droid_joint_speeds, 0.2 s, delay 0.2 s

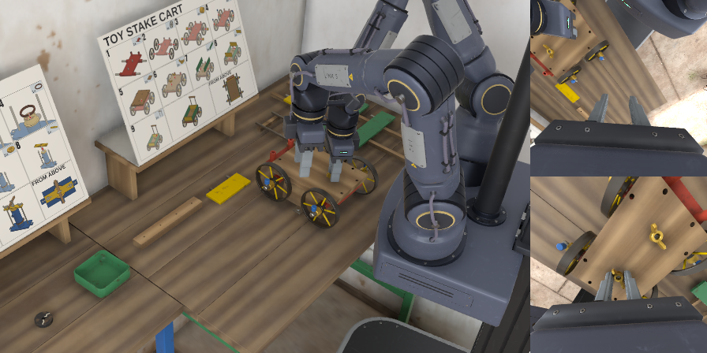R joints -32 45 0 121 -35 30 33, 328 -22 903, 0 0 -100, 53 -85 0, 20. L joints 22 8 41 121 -28 62 -110, 336 179 1066, 1 0 -100, -59 81 0, 38. Torso joints 575. Base. Camera -66 1248 1967, 32 -70 -64, -89 -45 6

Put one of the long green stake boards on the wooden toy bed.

[0.00, -0.05, 0.03, 0.00, 0.03, 0.05, -0.02, 0.66, 0.00, 0.00, 0.00, 0.00, 0.00, 0.00, 0.00, 0.66, 0.000, 0.000, 0.000, 0.00]
